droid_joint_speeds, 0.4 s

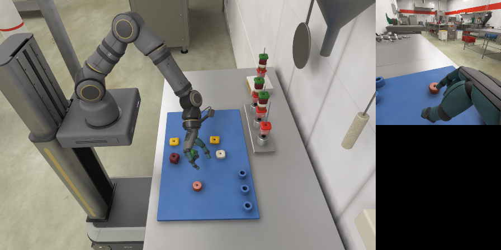R joints -17 38 -30 114 120 -43 11, 455 -233 73, 51 -46 -73, -67 -74 0, 29, tips 13 10 105, 12 68 105, 5 36 62. Torso joints 577. Base. Camera 463 -767 794, -6 70 -71, 100 1 -7

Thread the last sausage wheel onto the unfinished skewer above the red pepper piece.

[0.05, 0.05, -0.09, 0.06, 0.16, -0.01, 0.05, 0.64, 0.000, 0.000, 0.000, 0.000, 0.000, 0.000, 0.000, 0.000, 0.000, 0.000, 0.000, 0.000, 0.000]
